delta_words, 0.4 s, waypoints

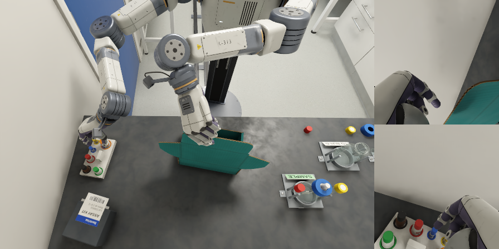R -322 707 285, -5 95 -30, -99 0 16, 26, tips 15 18 124, 15 75 126, 6 43 74, -10 40 66, -21 39 59. L 70 490 231, 64 77 -8, 13 0 99, 18, tips 15 -24 124, 15 -70 126, 6 -43 74, -10 -40 66, -22 -39 59. Base. Camera 1638, 1 89 46, 100 -1 0

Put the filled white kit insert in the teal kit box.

R down 4 near 1 tipaway 0 close 6t500506500i500494500m500500500r500500500l500500500 L right 0 close 1t500500500i500500500m500500500r500500500l500500500 B500500500
